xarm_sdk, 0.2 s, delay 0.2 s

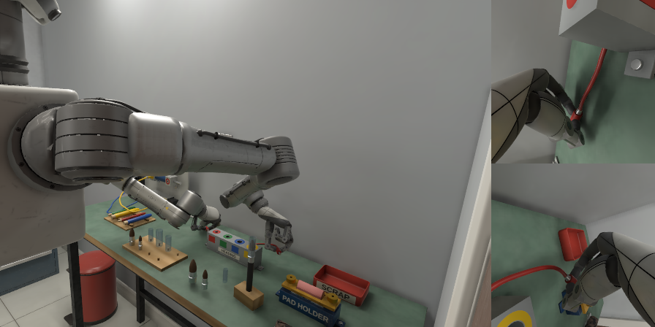R 666 -236 84, -39 -32 -86, 55 -83 5, 2, tips 18 37 122, 19 63 124, 7 49 67, -11 47 60. L 738 160 9, 27 54 -80, -90 44 0, 2, tips 17 -37 122, 19 -62 124, 7 -49 67, -11 -47 60. Base. Camera -106 -650 567, 79 58 -22, 60 -79 6
right.set_servo_cartesian([666.2, -236.4, 84.3, 176.4, 30.0, 31.8])
right.set_gripper_position(18)
right.move_thumb(17.6, 37.4, 121.7)
right.move_index(18.7, 62.8, 123.7)
right.move_middle(7.2, 48.9, 67.3)
right.move_ring(-10.8, 46.7, 60.4)
left.set_servo_cartesian([737.5, 160.1, 9.0, -180.0, 37.1, -116.4])
left.set_gripper_position(20)
left.move_thumb(17.5, -37.2, 122.3)
left.move_index(19.2, -62.5, 123.8)
left.move_middle(7.2, -49.3, 67.2)
left.move_ring(-11.2, -47.4, 60.0)
base.move(0.0, 0.0, 0.0)

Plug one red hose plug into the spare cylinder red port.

right.set_servo_cartesian([666.3, -236.7, 84.2, 176.5, 30.0, 31.8])
right.set_gripper_position(0)
right.move_thumb(17.7, 48.0, 118.2)
right.move_index(21.7, 49.8, 116.7)
right.move_middle(7.2, 49.2, 67.2)
right.move_ring(-10.8, 46.7, 60.5)
left.set_servo_cartesian([737.6, 160.3, 8.8, -179.9, 37.1, -116.4])
left.set_gripper_position(41)
left.move_thumb(17.3, -35.1, 122.4)
left.move_index(18.8, -63.2, 123.5)
left.move_middle(7.2, -49.3, 67.3)
left.move_ring(-11.1, -47.3, 60.1)
base.move(0.1, -0.1, 0.0)
